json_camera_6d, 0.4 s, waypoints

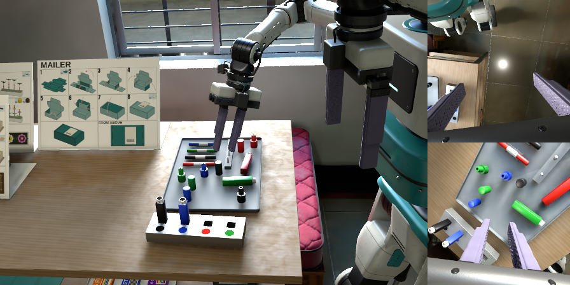R 29 10 1306, -20 93 29, 90 6 43, 35. L 214 -9 761, 7 86 51, 16 49 -86, 128. Base. Camera 1591, -7 -86 -51
{"right": {"position": [0.029, 0.010, 1.306], "rotation": [-0.383, -0.350, 0.855, 0.901, 0.062, 0.429], "gripper": 0.035}, "left": {"position": [0.214, -0.009, 0.761], "rotation": [0.985, -0.137, 0.102, 0.157, 0.493, -0.856], "gripper": 0.128}, "base": [0.000, 0.000, 0.000]}

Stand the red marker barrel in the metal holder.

{"right": {"position": [0.064, -0.006, 1.368], "rotation": [-0.071, -0.080, 0.994, 0.991, 0.110, 0.080], "gripper": 0.035}, "left": {"position": [0.214, -0.009, 0.761], "rotation": [0.985, -0.137, 0.102, 0.157, 0.492, -0.856], "gripper": 0.128}, "base": [0.000, 0.000, 0.000]}
